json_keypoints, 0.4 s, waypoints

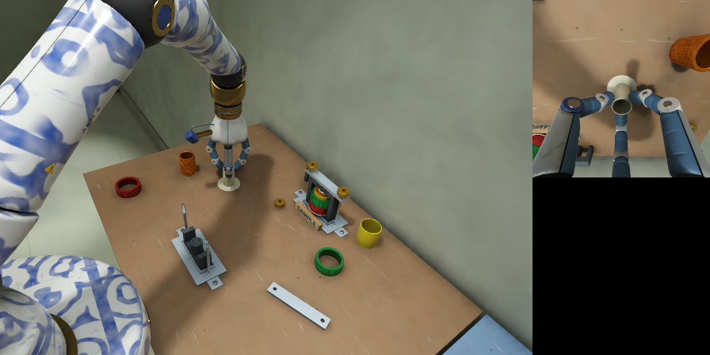R 523 303 904, 0 -1 -100, 50 87 -1, 24, tips 0 -20 146, 18 10 146, -17 9 146. Base. Camera 207 -292 1430, 45 63 -64, 84 -54 6
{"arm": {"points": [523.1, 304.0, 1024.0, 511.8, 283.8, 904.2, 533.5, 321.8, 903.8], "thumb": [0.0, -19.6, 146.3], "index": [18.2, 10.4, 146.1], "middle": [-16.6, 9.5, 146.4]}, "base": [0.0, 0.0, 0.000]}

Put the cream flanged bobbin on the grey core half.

{"arm": {"points": [441.0, 217.3, 1122.0, 433.3, 203.3, 1002.2, 448.0, 229.0, 1001.9], "thumb": [0.0, -11.3, 143.0], "index": [8.1, 4.1, 141.0], "middle": [-6.6, 3.6, 141.4]}, "base": [-0.1, 0.1, 0.000]}
